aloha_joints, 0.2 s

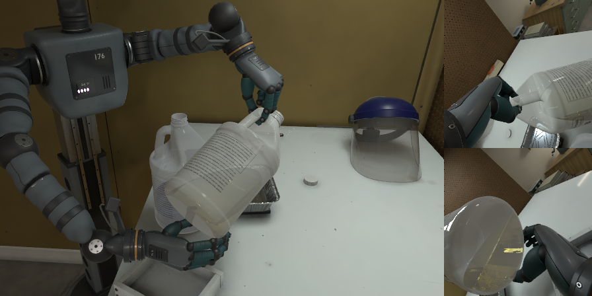R joints 70 19 -114 39 -132 -44 -47, 612 -1 130, -4 100 -4, 100 4 -5, 70, tips 2 5 123, 20 92 125, 4 88 125, -12 86 122, -27 88 109. L joints 103 31 -80 76 66 -90 54, 583 160 315, -2 2 -100, -97 -23 1, 0, tips 11 -42 122, 17 -49 122, 6 -45 63, -10 -43 55, -22 -42 51. Torso joints 789. Camera 1076 -379 643, -66 58 -48, 66 75 1
[1.804, 0.548, -1.396, 1.323, 1.149, -1.563, 0.942, 0.00, 0.011, -0.042, 0.122, 0.017, -0.049, 0.122, 0.006, -0.045, 0.063, -0.010, -0.043, 0.055, -0.022, -0.042, 0.051, 1.217, 0.335, -1.987, 0.686, -2.312, -0.772, -0.825, 0.73, 0.002, 0.005, 0.123, 0.020, 0.092, 0.125, 0.004, 0.088, 0.125, -0.012, 0.086, 0.122, -0.027, 0.088, 0.109, 0.789]

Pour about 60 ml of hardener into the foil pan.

[1.780, 0.600, -1.416, 1.375, 1.161, -1.501, 0.954, 0.00, 0.026, -0.078, 0.100, 0.023, -0.024, 0.108, 0.006, -0.045, 0.063, -0.010, -0.043, 0.056, -0.021, -0.041, 0.051, 1.302, 0.347, -2.098, 0.701, -2.380, -0.771, -0.664, 0.71, 0.015, 0.005, 0.125, 0.021, 0.089, 0.125, 0.004, 0.089, 0.125, -0.012, 0.086, 0.122, -0.027, 0.088, 0.109, 0.789]
